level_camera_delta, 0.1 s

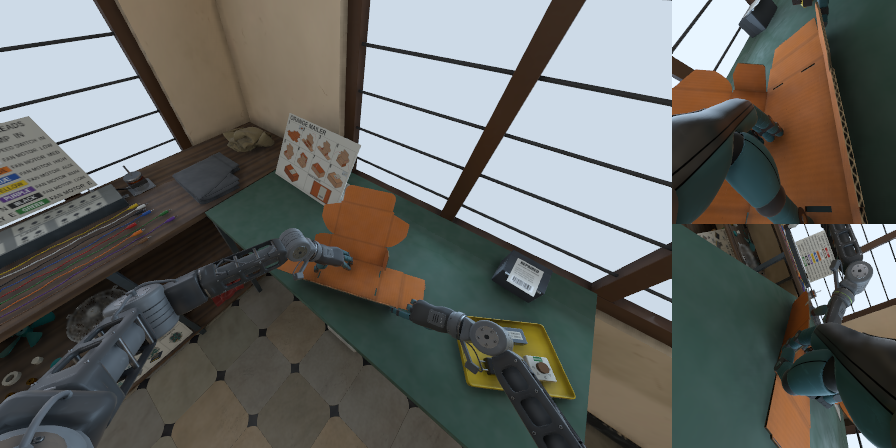R 236 706 245, -7 84 54, -95 -22 22, 0, tips 33 78 95, 29 110 121, 6 40 64, -10 38 59. L -12 710 394, -1 98 18, -99 1 -11, 96, tips 15 11 122, 21 -105 124, 4 -106 125, -12 -107 121. Base. Camera 725, 0 76 65, 100 0 0

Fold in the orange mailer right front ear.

R501489533500500500500t500500501i499500500m500500500r500500500 L497509498499499501491t503497501i500500500m499504502r500500500 B500500500
